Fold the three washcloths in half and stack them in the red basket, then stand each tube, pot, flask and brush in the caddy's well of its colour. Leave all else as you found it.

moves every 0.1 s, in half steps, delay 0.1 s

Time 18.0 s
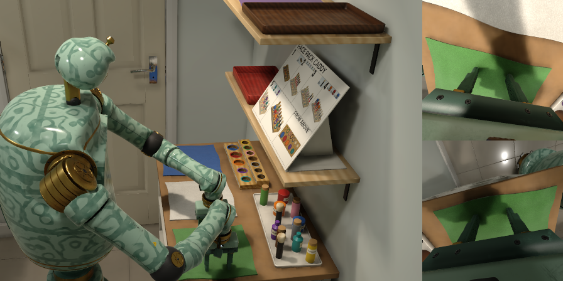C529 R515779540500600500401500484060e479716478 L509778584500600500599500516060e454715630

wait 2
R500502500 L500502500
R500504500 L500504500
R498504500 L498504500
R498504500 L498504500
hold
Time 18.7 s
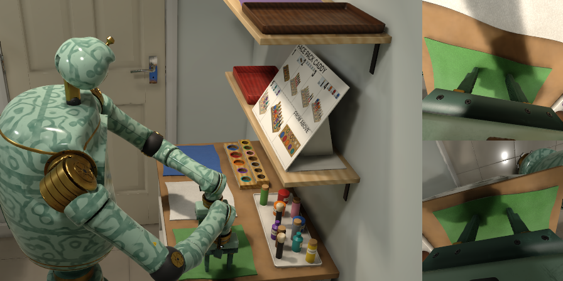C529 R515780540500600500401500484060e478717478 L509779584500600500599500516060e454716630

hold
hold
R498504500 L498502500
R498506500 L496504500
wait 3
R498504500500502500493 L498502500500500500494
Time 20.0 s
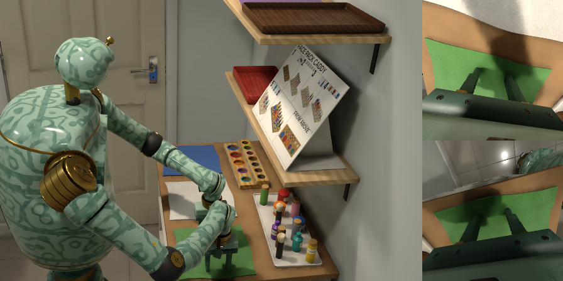C529 R515780540500600500401500485050e478717479 L508780583500600500599500516050e454716630

R500504500 L500502500
hold
R500506500500500500493 L500502500500500500494
hold
hold
hold
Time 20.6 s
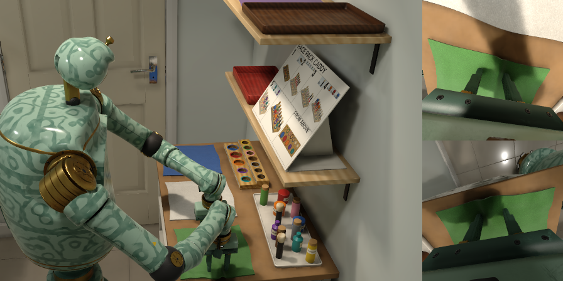C529 R515780540500600500401500485044e478717479 L508780583500600500599500516044e454716630

R500504500500500500494 L500502500500500500494
hold
hold
hold
R500506500500500500494 L500502500500500500495
hold
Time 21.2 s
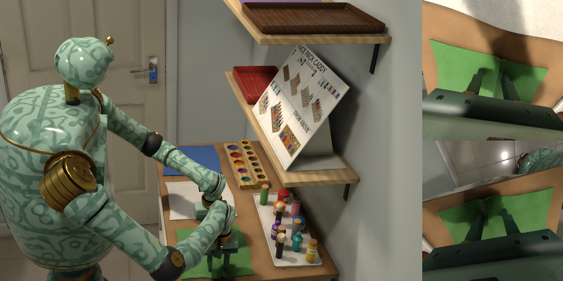C529 R515780540500600500401500485035e478717479 L508780583500600500599500516035e454716630

hold
hold
R498504500500500500493 L500502500500500500494
hold
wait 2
R498506498500500502495 L500502500500500500494
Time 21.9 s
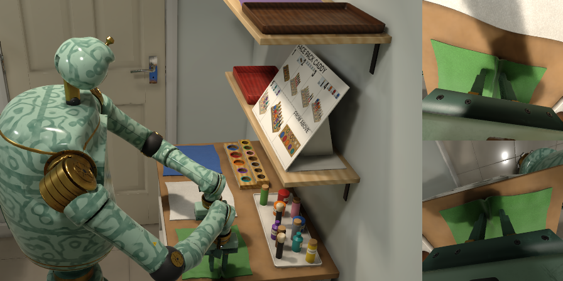C529 R515780540501600500401501485029e478717479 L508780583500600500599500516029e454716630

hold
hold
hold
R500506500498500500493 L500502500500500500495
hold
R498506498500500500500
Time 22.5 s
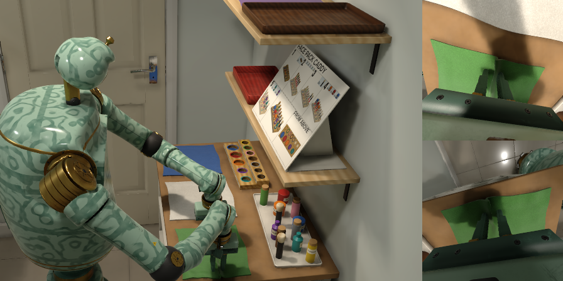C529 R515780540500600500401500485019e479716479 L508780583500600500599500515020e454716630

hold
R498506498500500500494 L500502500500500500493
hold
hold
R498506498
R498506498500500502493 L498502502500500500494
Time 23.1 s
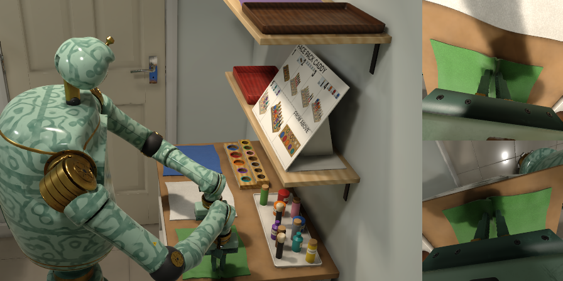C529 R515780540501600500401501485015e478717479 L508780583501600500599499515014e454716630

hold
hold
hold
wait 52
R496498498498500500500 L498496502
R496490498 L498488502
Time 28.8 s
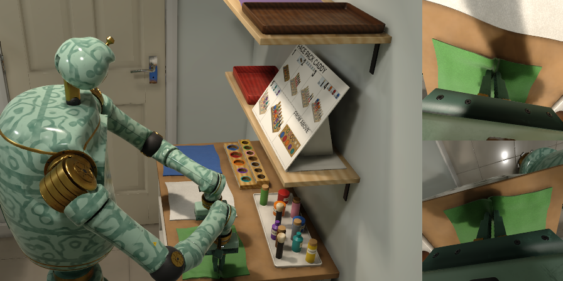C529 R515780540500600500401500485007e478716479 L508779583501600500599499516008e454716630

R498482498 L498480502502502502500
R500476498 L500476500
R500474498 L500474500
R500472498498500502500 L498472500e502496504
R500468500 L500468500
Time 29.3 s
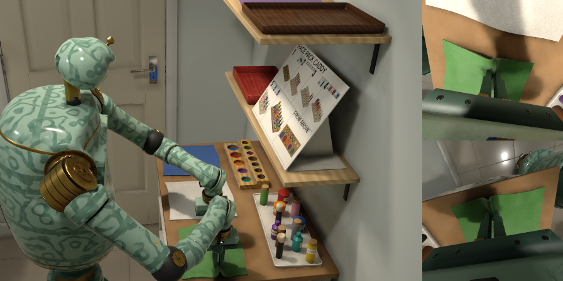C529 R515774540500600500401500485007e480715477 L508773583500600500599500515007e455714631

R500466500 L500466500
R500464500 L500462500
R500460500e508490498 L498462500
R498458500 L500460502
R498456500 L500456500
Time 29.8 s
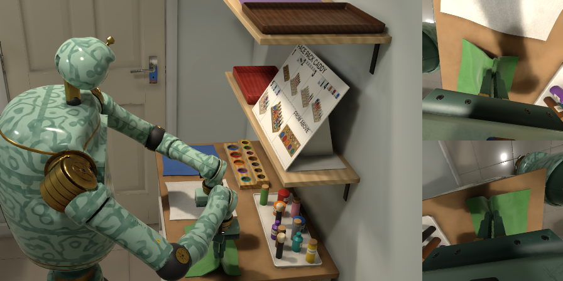C529 R515764540499600500401499485007e483712476 L508763583500600500599500515007e457710634

R500452498 L498452500
R500450498 L500450500
R500448500 L500448500
R498446500 L500444500500498502500
R498442500 L500440500
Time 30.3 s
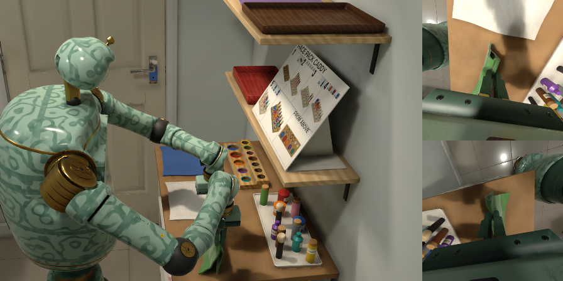C529 R515751540500600500401500485007e487705475 L508750583500600500599500515007e461703637

R500438500 L500438500
R500436500 L500436500
R500438498e520462498 L498438500e516462506
R498460500 L498460500
hold
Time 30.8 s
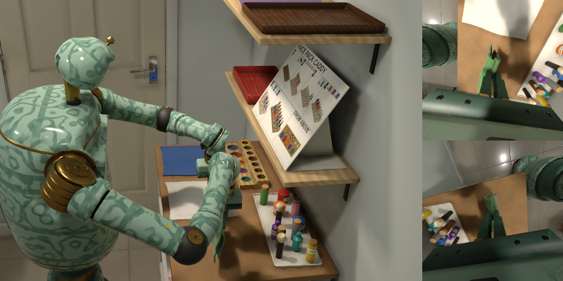C529 R515736541500600500401500485007e492695474 L508735583500600500599500515007e465694639

hold
hold
L500498500
hold
hold
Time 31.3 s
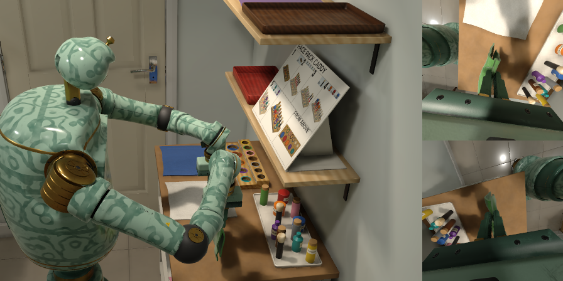C529 R515736541499600500401499485007e492695474 L509735583499600500599501515007e466694639

hold
hold
hold
hold
hold
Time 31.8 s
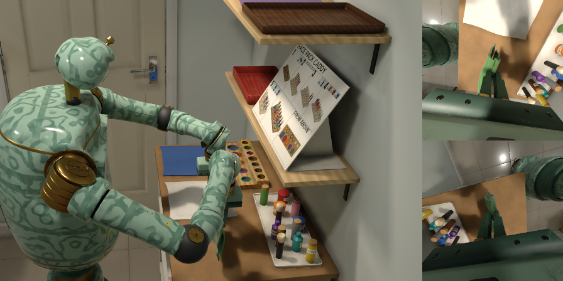C529 R515736541499600500401499485007e492695474 L509735583499600500599501515007e466694639

hold
hold
R500498498500500498495
hold
hold
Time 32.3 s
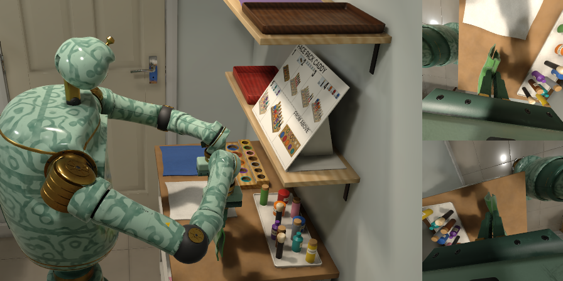C529 R515736541500600500401500485004e492695474 L509735583499600500599501515007e466694639

hold
hold
hold
hold
hold
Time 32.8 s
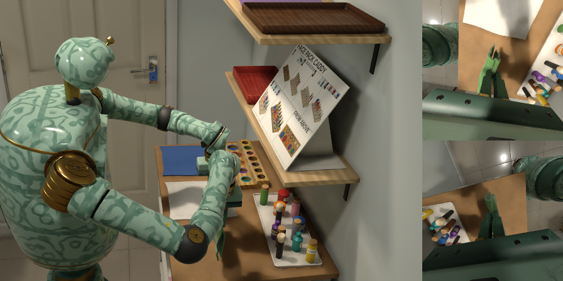C529 R515736540500600500401500485004e492695474 L509735583499600500599501515007e466694639

B500502500
B501506500
B501512500
B502519500
B502526500
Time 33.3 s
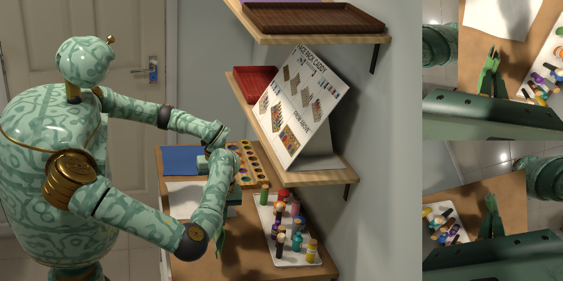C529 R515736545500600500401500485004e492695479 L508735588499600500599501515007e465694644

B503533500
B503539500
B504544500
B504549501
B505554500
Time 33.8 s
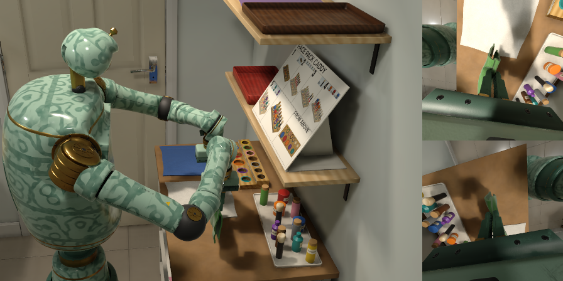C529 R514736566500600500401500485004e491695500 L507735609499600500599501515007e464694665

B505558500
B505561500
B506564501
B506566501
B506567500
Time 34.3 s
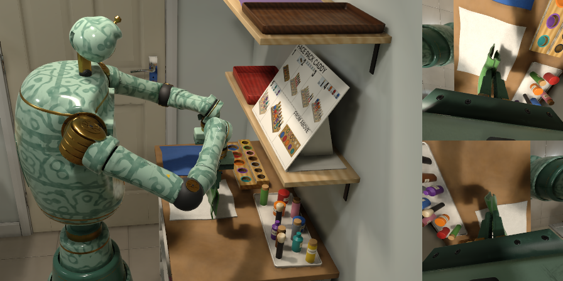C529 R512736599500600500401500485004e489695533 L505735642499600500599501515007e461694698

B506567500
B506566500
B506566500
B505564500
B505561501
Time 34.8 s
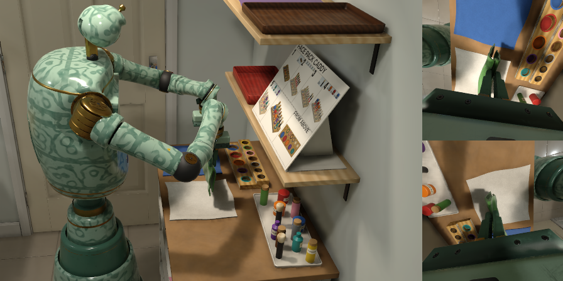C529 R509736634500600500401500485004e486695567 L502735677499600500599501515007e459694732

B505558501
B505555500
B505550500
B504545500
B503539500
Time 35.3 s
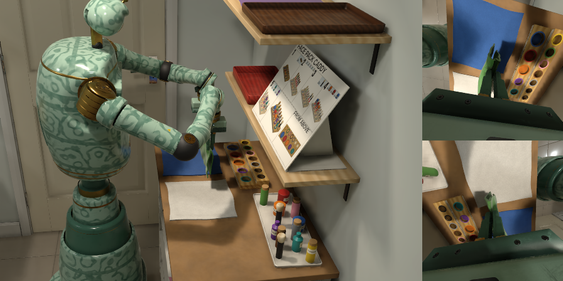C529 R507736662500600500401500485004e484695595 L500735705499600500599501515007e457694760

B503533500
B502527500
R500500498 B502521500
B501514500
B501507500
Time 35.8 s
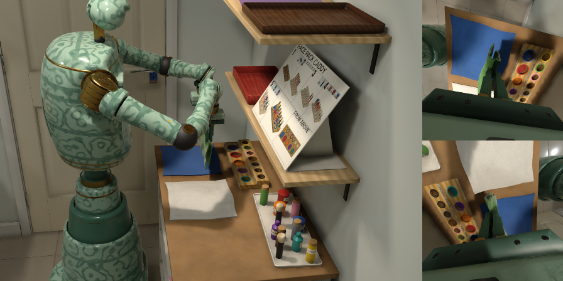C529 R506736676500600499401500485004e483695609 L499735719499600500599501515007e456694774

hold
hold
hold
hold
hold
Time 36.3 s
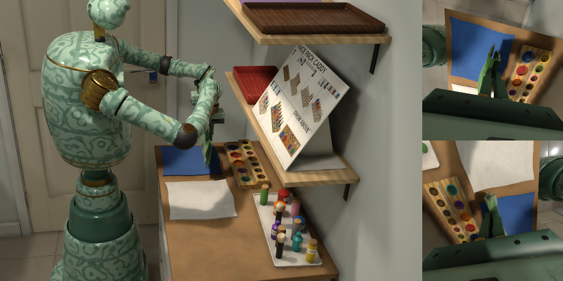C529 R506736676500600500401500485004e484695609 L499735719499600500599501515007e456694774

hold
hold
hold
hold
hold
hold
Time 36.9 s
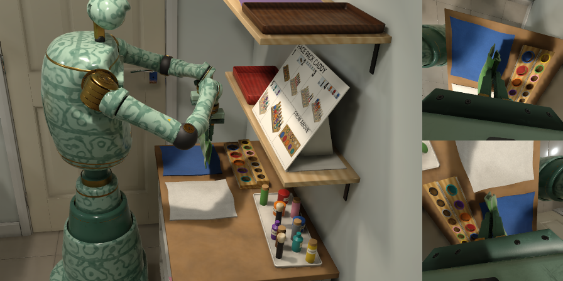C529 R506736676500600500401500485004e484695609 L499735719499600500599501515007e456694774

hold
hold
hold
hold
hold
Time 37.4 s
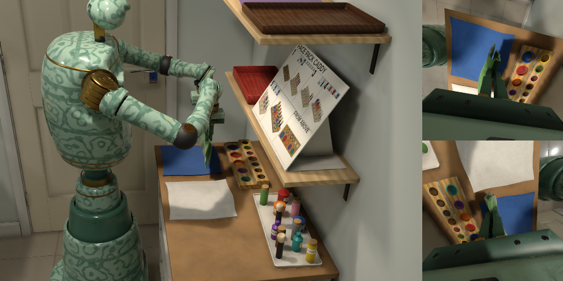C529 R506736676500600500401500485004e484695609 L499735719499600500599501515007e456694774

hold
R500470502502500492500 L502470502502500492500
R504442502502500484500 L504442502502500484500
R504428502502500480500 L504428504502500480500
R504430502502500480500 L504430504502500480500
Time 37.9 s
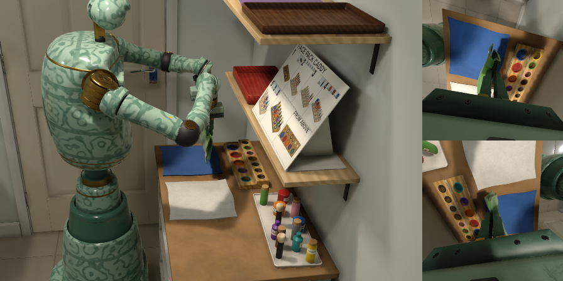C529 R507726676509600501402509485004e486689608 L500725719509600501598491515007e457688777

R506430504502500480500e512460496 L506430504504500480500e506462512
R508432504502500482500 L508432502504500480500
R508432502502500480500 L508432502502500480500
R506434502504500480500 L506432504502500480500
R506434502504500480500 L506432504502500480500
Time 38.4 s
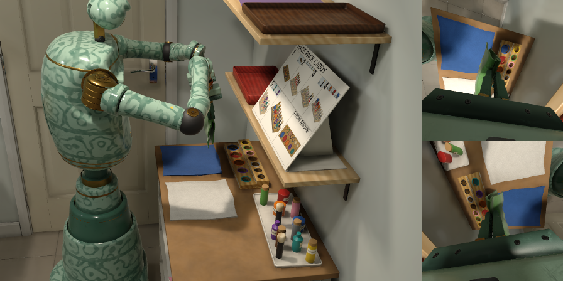C529 R509708678527596504405527485004e489678607 L502707720527596504595473515007e458677780

R508436502502500480500e508460500 L508434502504500482500
R508436502502500480500e506462502 L510436502504500482500
R508436502502500480500e504462502 L510436502504500480500
R508434502502500480500 L508434502502500478500
R508436502502500480500 L508436502502500480500e502470500
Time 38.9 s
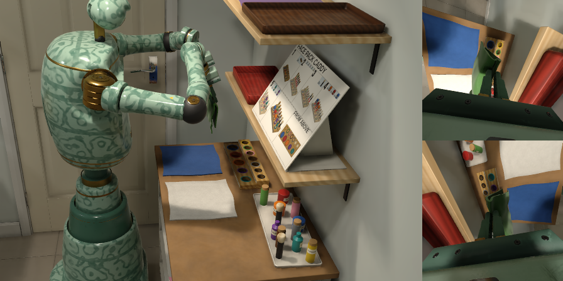C529 R511691678544590507411544486004e490667607 L505690721544590507589456514007e459666781

R510434502502500480500 L510434502502500480500e502470500
R512434500502500480500 L510432502504500480500e502464498
R512432500504500478500 L510430502504500480500e500462500
R510432500504500478500 L510432500504500480500e502466494
R510434502502502480500 L512432502502500480500
